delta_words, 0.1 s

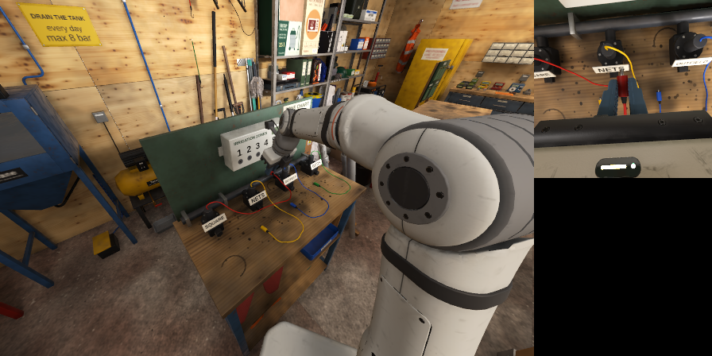R 12 381 539, -28 91 31, 76 1 65, 14. Base. Head 18 38. Camera 1482, 0 61 79, 100 0 0

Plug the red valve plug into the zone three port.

R right 5 up 6 away 47 tipaway 0 close 13 B500500500
